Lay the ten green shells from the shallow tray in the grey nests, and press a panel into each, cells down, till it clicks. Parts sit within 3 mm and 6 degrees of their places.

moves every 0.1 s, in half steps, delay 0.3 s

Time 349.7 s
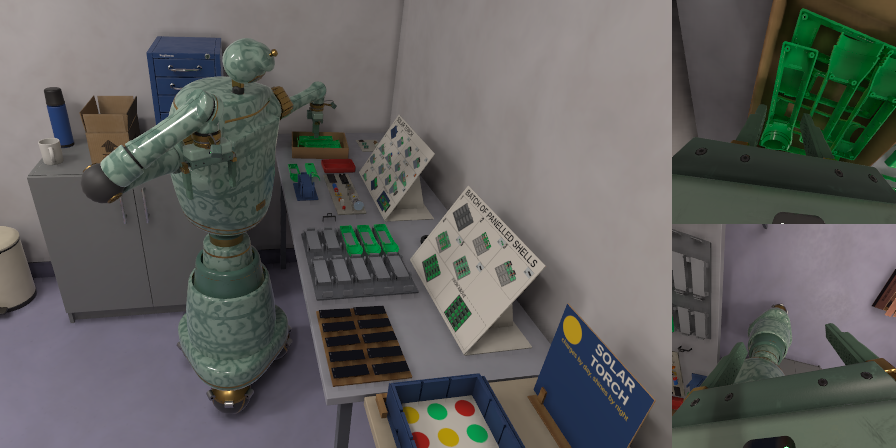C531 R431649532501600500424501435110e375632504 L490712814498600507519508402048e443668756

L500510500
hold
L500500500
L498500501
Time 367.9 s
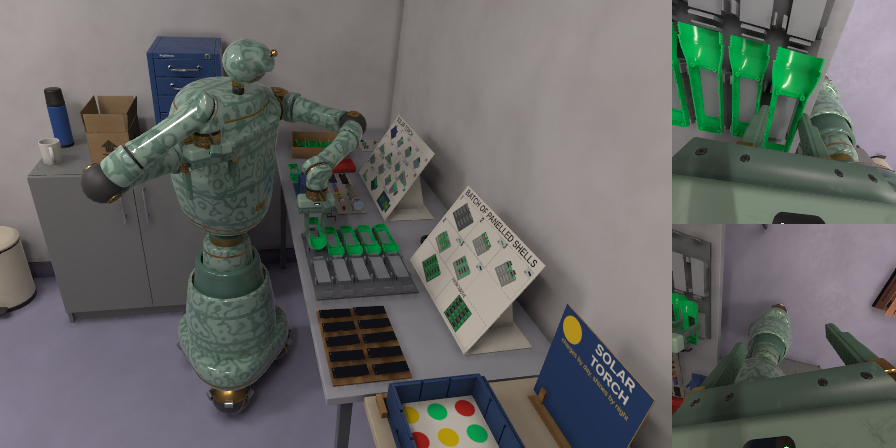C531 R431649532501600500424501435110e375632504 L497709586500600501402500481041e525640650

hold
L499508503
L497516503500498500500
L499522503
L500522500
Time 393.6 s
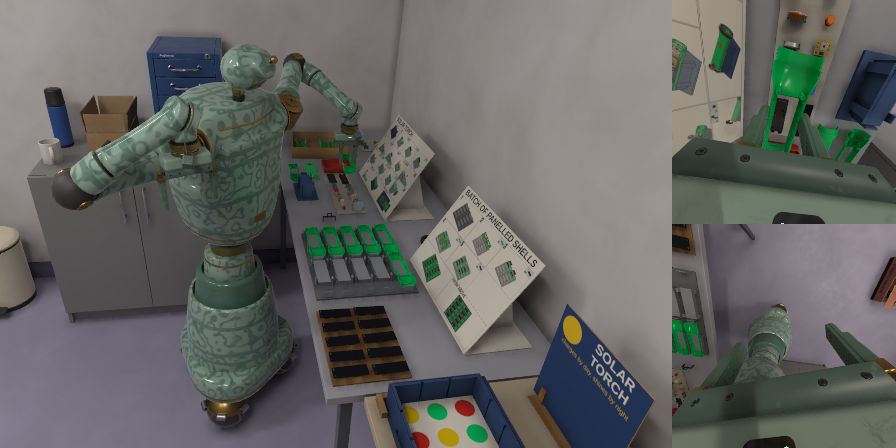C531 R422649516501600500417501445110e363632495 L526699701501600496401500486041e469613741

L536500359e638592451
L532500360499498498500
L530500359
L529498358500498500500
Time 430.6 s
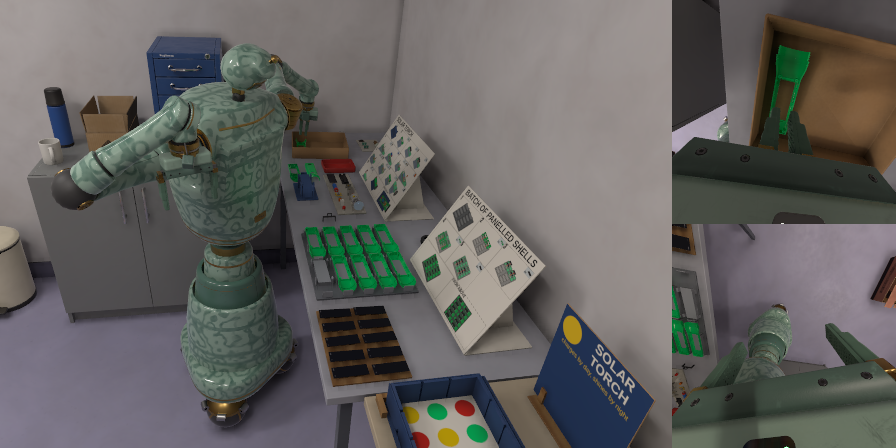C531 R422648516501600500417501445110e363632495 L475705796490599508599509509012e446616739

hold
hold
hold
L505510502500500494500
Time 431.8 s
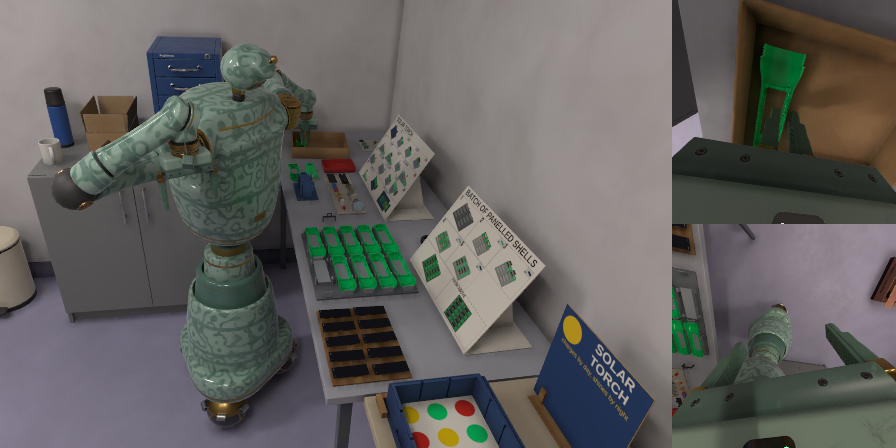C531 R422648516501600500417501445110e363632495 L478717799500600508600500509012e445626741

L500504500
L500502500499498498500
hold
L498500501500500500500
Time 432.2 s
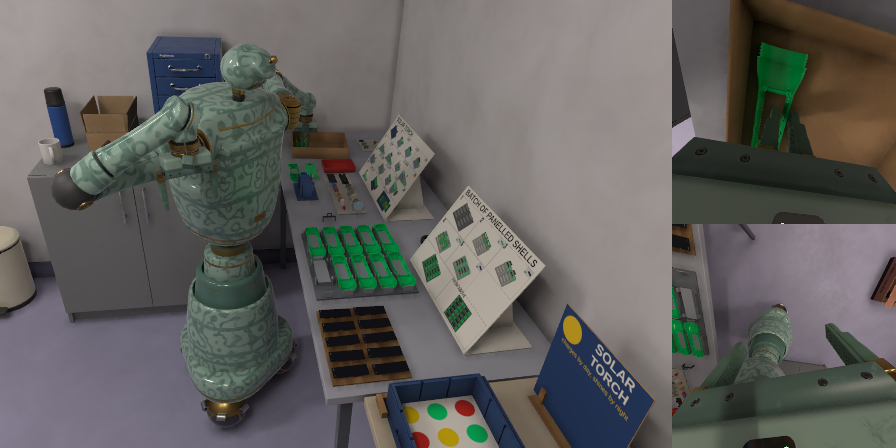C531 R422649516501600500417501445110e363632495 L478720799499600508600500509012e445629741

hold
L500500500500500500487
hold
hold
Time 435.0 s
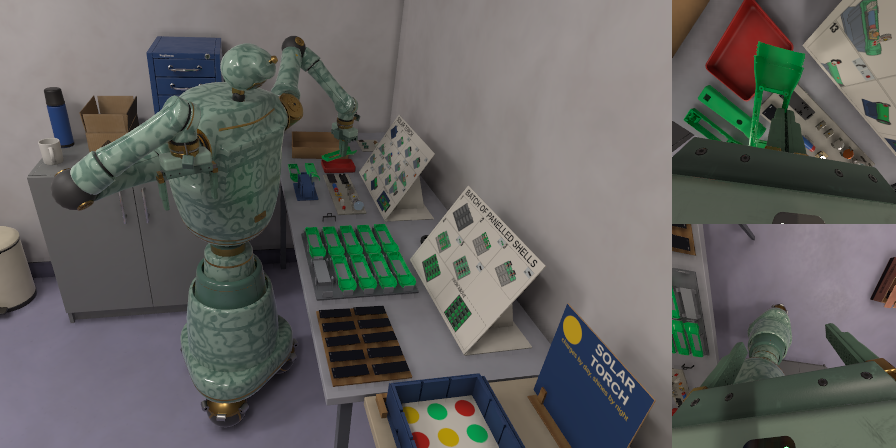C531 R422649516501600500417501445110e363632495 L522699721499600506564505423001e468596733

L526502357496546502500e603566498
L523500358498546501500e608588494
L514500364498544501500e606614490
L508500371496540502500e603658476
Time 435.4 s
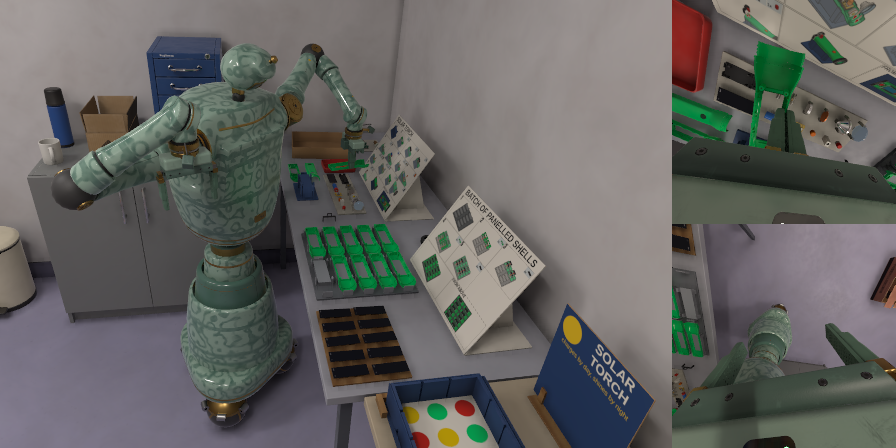C531 R422649516501600500417501445110e363632495 L529699692500600505535505406001e486602734

L503502377496538502500e594700454
L502502380498536501500e588700421
L499502374498538501500
L495498363500544500500
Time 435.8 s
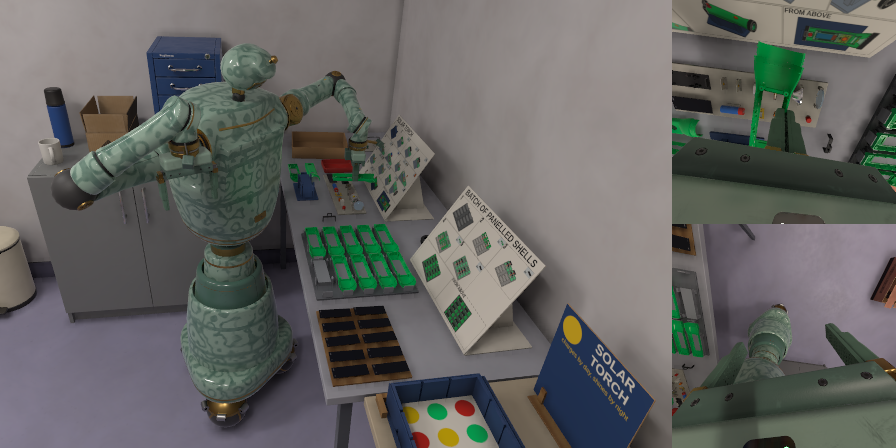C531 R422648515501600500417501445110e363632495 L531699664500600504504504400001e508626731

L486498358500546500500
L481498356498546501500
L474500357496546502500e553514354
L471500358496546502500e539502356
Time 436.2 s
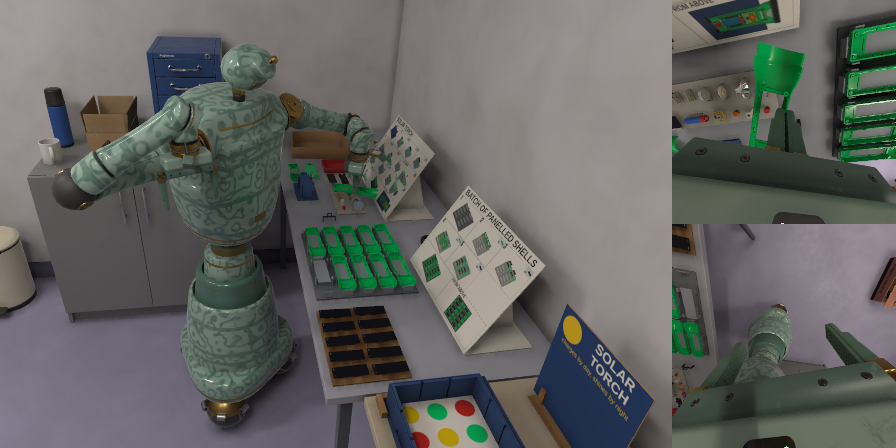C531 R422649516501600500417501445110e363632495 L530699637499600504475503403001e526660710

L467498360496546502500e524498355
L463500361496546502500e507500358
L459500361496546502500e490506359
L453500363496546502500e477502364
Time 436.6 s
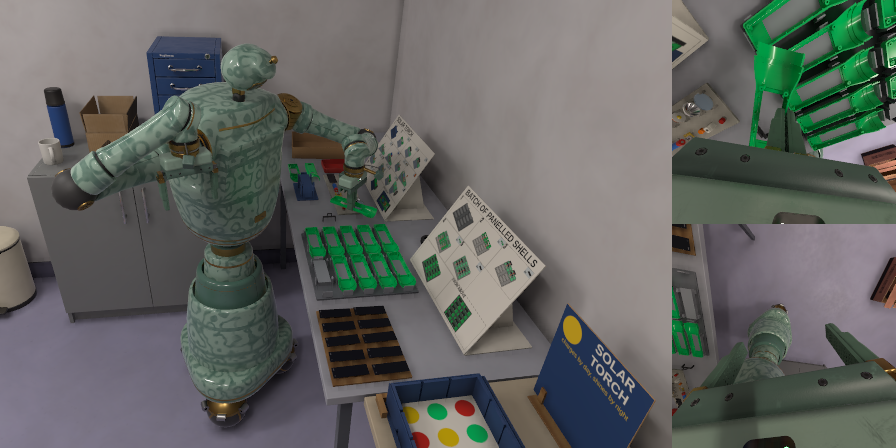C531 R422649516501600500417500445110e363632495 L525699608500600503445503416001e538664678

L450500365496546502500e466500367
L448502366496546500500e450506371
L444504367496546500500e440502378
L445504369496546502500
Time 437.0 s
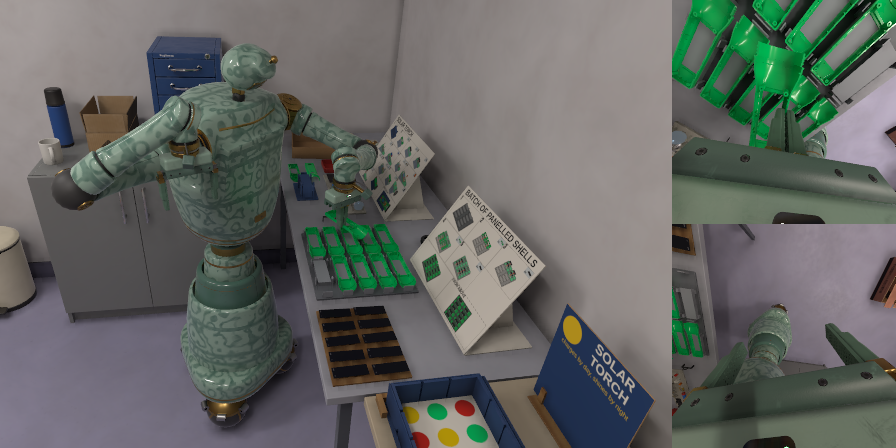C531 R422649515501600500417500445110e363632495 L516699579500600503421502439001e537663648

L450514382496542502500
L459536409496532502500
L473550442496520500500
L489548474497510499500
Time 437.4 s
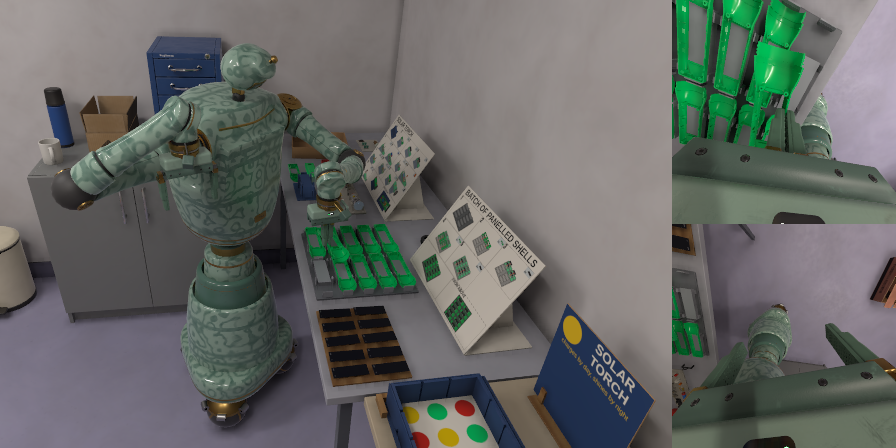C531 R422649515501600500417501445110e363632495 L505699552500600502405501468001e525662621

L500536494
L501522502
L501510502
hold
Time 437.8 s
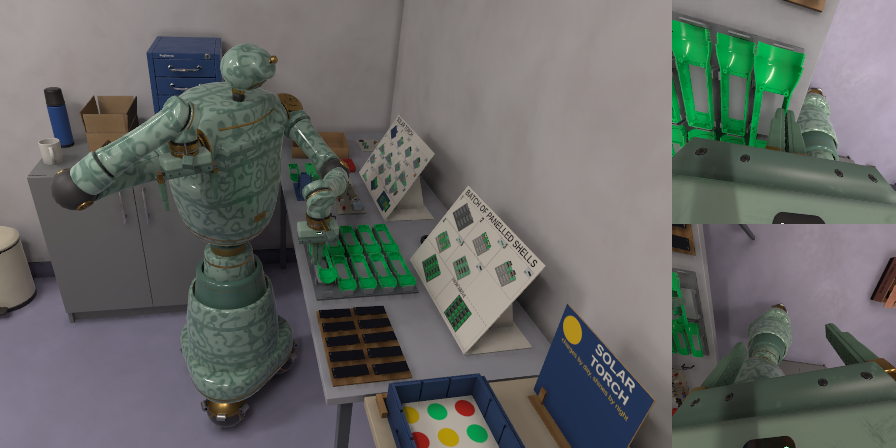C531 R422649515501600500417501445110e363632495 L500708541501600501402501481001e512667610

hold
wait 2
L502506504498502501500e496514506
L500512504496502500500
L500518504
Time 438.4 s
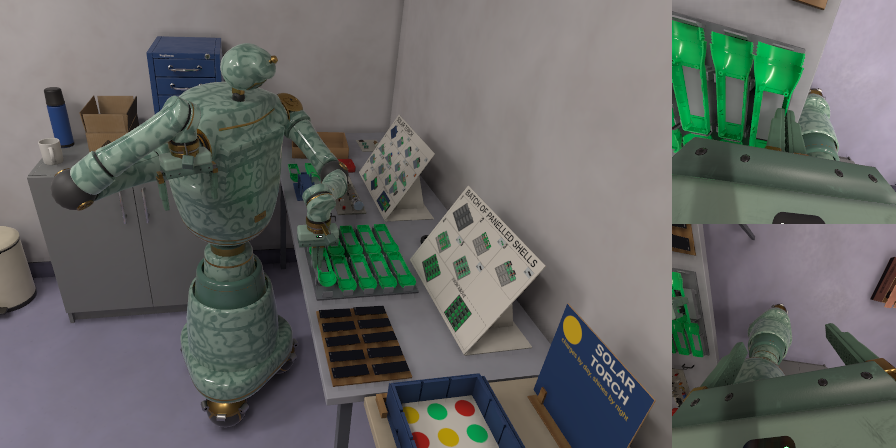C531 R422649515501600500417501445110e363632495 L500710541500600501402501481001e511668611

L499520503
L501522502
L500520500
L500516500
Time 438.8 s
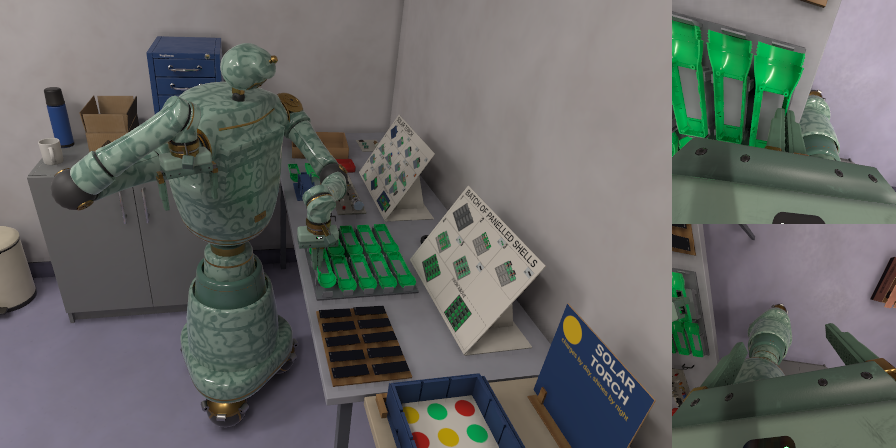C531 R422649515501600500417501445110e363632495 L500712541500600499402500481001e510672612

L498510501
L498506501
hold
L501500502
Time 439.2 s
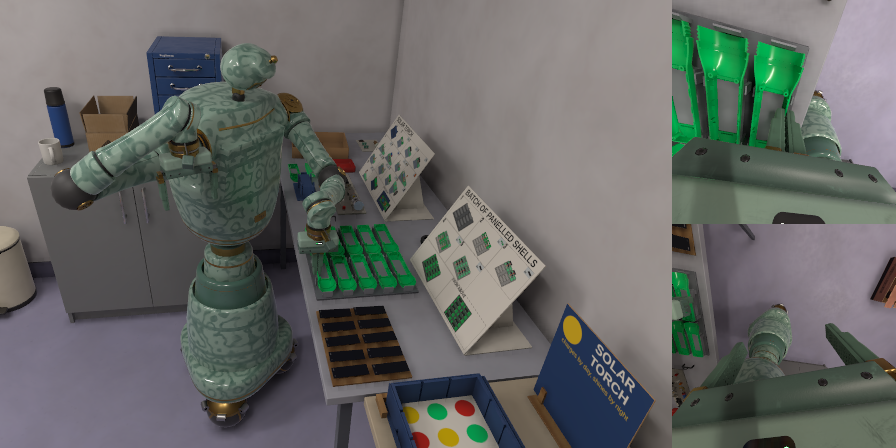C531 R422649515501600500417501445110e363632495 L500717541500600499402500481001e509674613

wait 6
L499498503
hold
hold
L499500503502500499511
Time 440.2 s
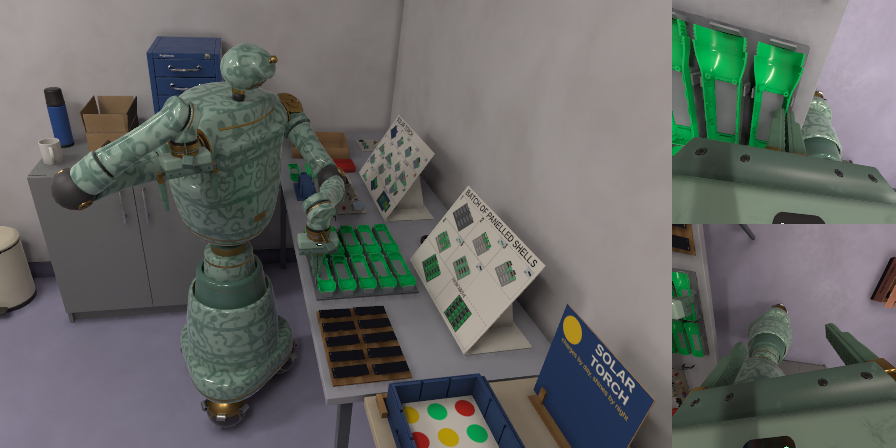C531 R422649515501600500417501445110e363632495 L500717541500600499402500481001e509674613

hold
hold
hold
L500498500
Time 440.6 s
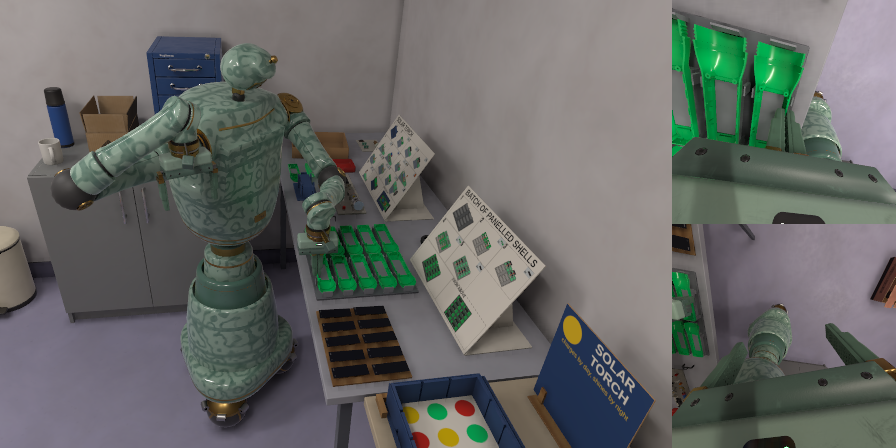C531 R422649515501600500417501445110e363632495 L500717541501600498402500482001e509674613

L500488500
L498476501
L501460502
L503450507500498500500
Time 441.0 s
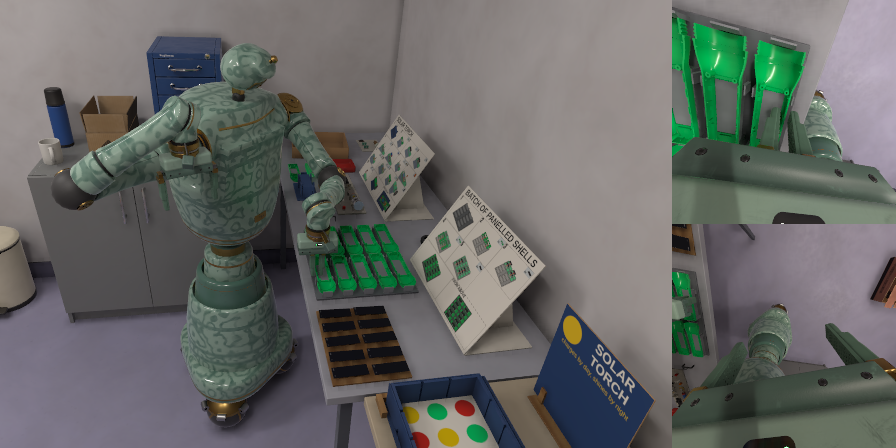C531 R422649515501600500417501445110e363632495 L500717542501600499402501481012e509674613

L518448527498486501500
L535454552499474503500
L555470579501460502500
L567486598503452501500e574490588
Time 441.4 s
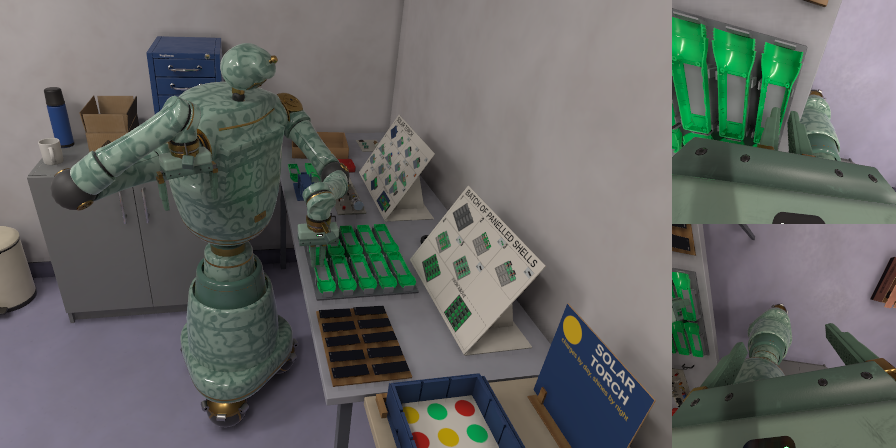C531 R422649515501600500417501445110e363632495 L500709543501600499402501480012e512670613

L573496606503448501500e567496602
L573498606501448502500e558494608
L573500606501446502500e551488611
L571502607503446501500e540488611
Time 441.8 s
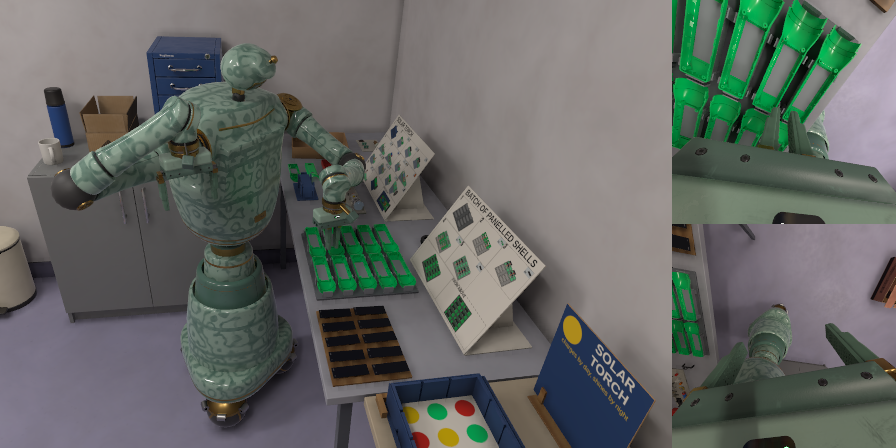C531 R422649515501600500417501445110e363632495 L512703559501600499412500453012e526667626

L573500606503446501500e530486611
L573500606501448502500e521486611
L574500608501448502500e512486610
L571500607503448501500e505486604
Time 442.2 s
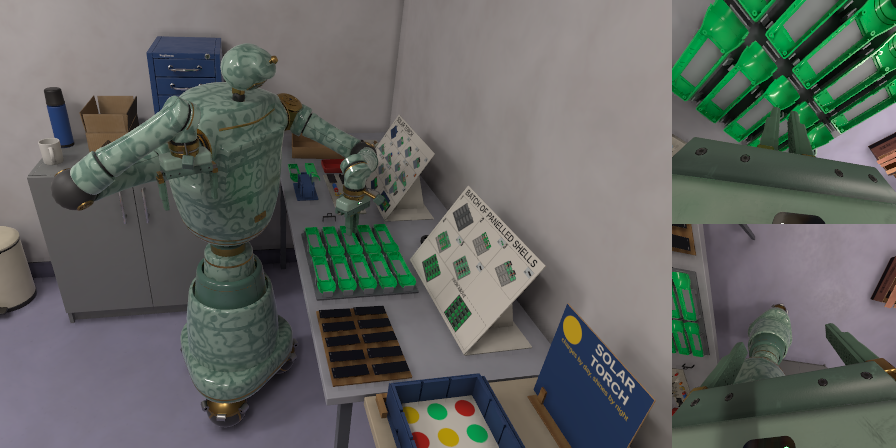C531 R422649515501600500417501445110e363632495 L527703581501600499436500423012e536665649

L562500591503454501500
L548500573503464501500
L534498551502476499500
L522500532500484500500
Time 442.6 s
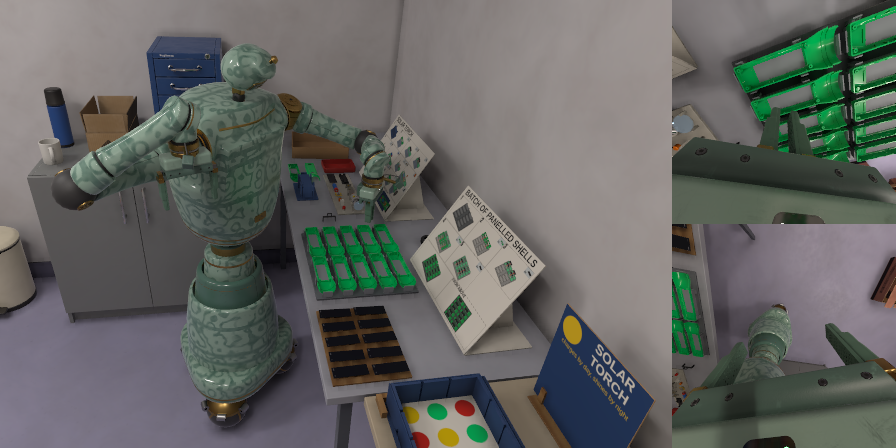C531 R422649516501600500417501445110e363632495 L542703603500600499468499405012e539663672

L511500517500490500500
L506500508
hold
hold
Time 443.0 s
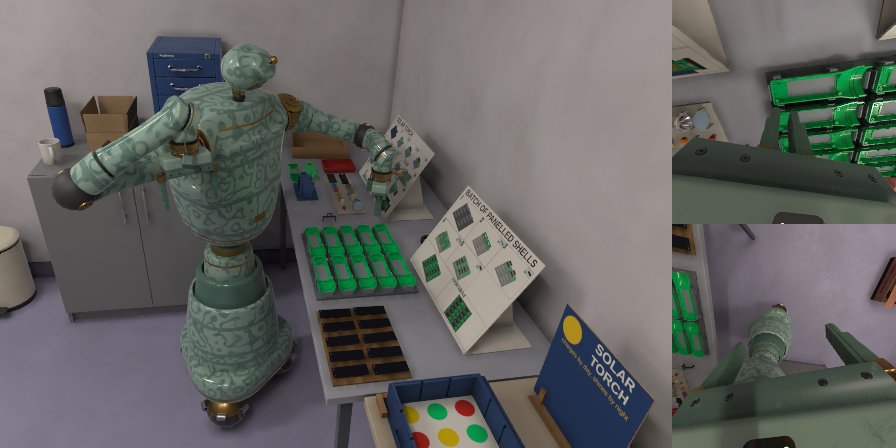C531 R422649516501600500417501445110e363632495 L549704612500600500484500401012e539660682

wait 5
B501498500
B502493502
B504487504
B507479506
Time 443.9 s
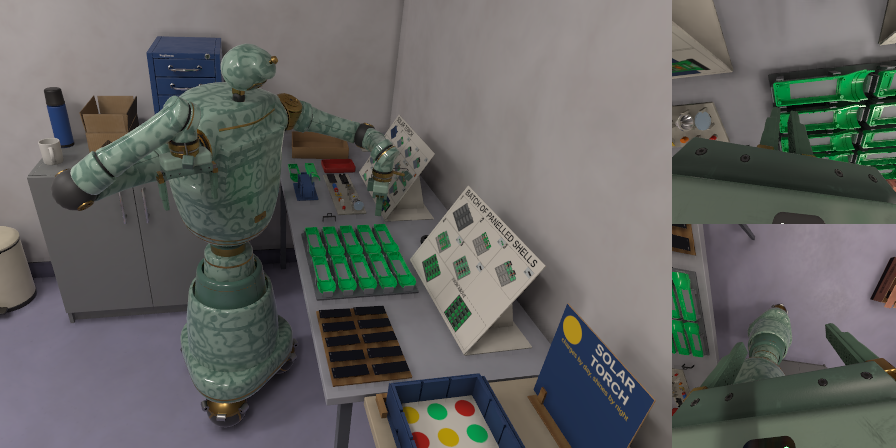C531 R422649516501600500417501445110e363632495 L550704612500600500485500401012e538660683

B510472508
B512465511
B514459513
B516453514
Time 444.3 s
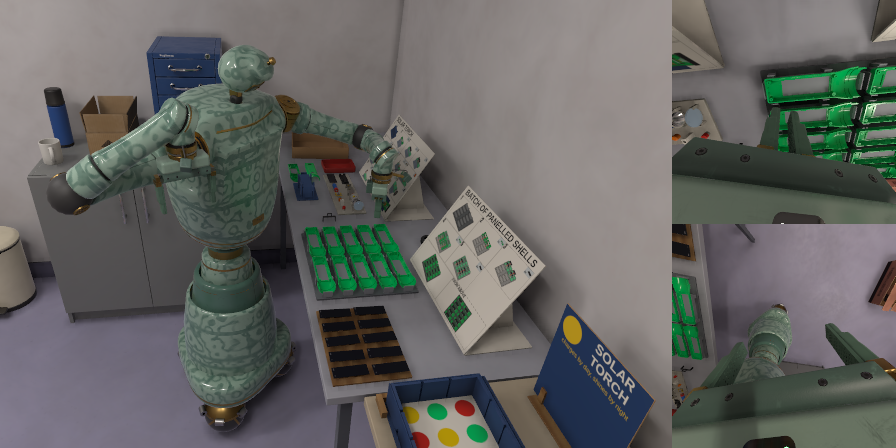C531 R422648509501600500417501444110e363632489 L548704608500600500487500401012e537660679

B518448516
B520443517
B521438519
B523435520
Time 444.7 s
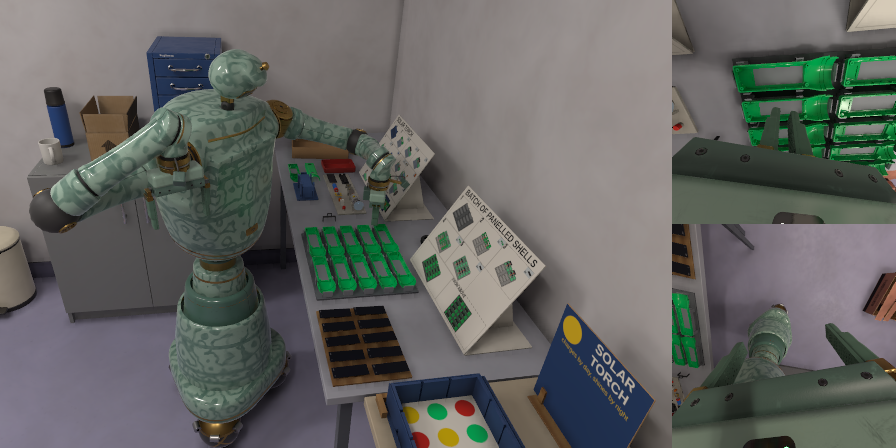C531 R422648491501600500419501441110e365632470 L545704594500600500490500400012e531660666

B524432521
B524430521
B524429521
B525429521
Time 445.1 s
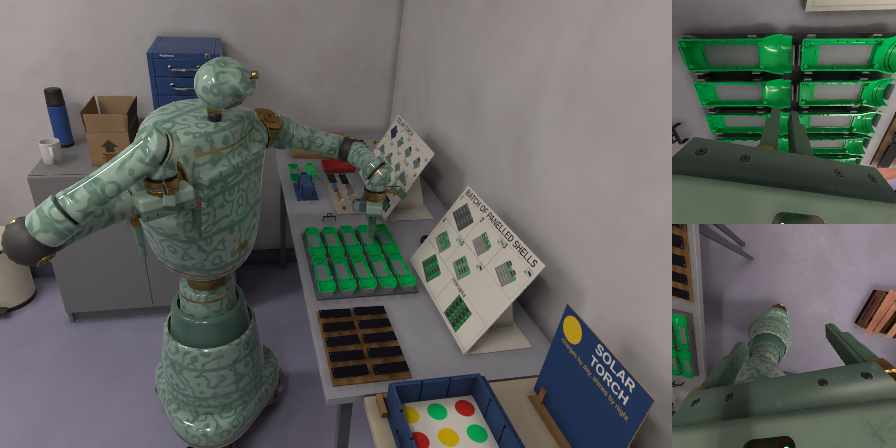C531 R424649464501600500423501436110e368632442 L541703574500600500496500400012e523660646

B525429522
B525431522
B524433520
B523435519
